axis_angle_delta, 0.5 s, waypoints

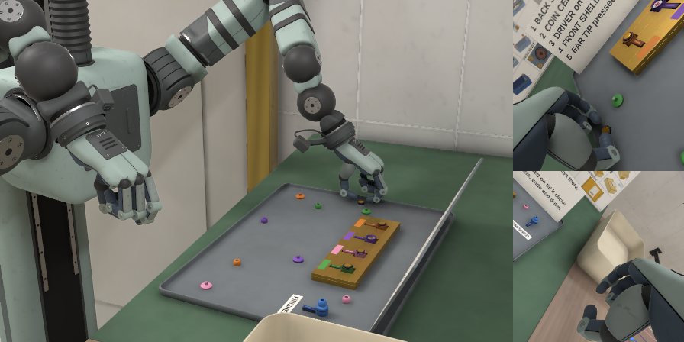R 455 -307 175, 1 1 -100, 100 0 1, 10, tips 14 23 90, 14 56 92, 6 36 62, -8 34 55. L 504 244 8, 0 0 -100, -99 -16 0, 9, tips 14 -24 90, 15 -54 92, 6 -36 62, -8 -34 55. Base. Camera 1019 -879 549, -52 78 -36, 84 55 -1

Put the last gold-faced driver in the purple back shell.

right position: 0.0 0.0 0.0; gripper: 1.0; thumb: 0.0 0.0 0.0; index: 0.0 0.0 0.0; middle: 0.0 0.0 -0.1; ring: 0.0 0.0 0.0
left position: 0.0 0.0 -0.4; gripper: 0.4; thumb: 0.0 -0.3 0.0; index: 0.0 0.3 -0.1; middle: 0.0 0.0 0.0; ring: 0.1 0.0 0.0
base: 0.0 0.0 0.0
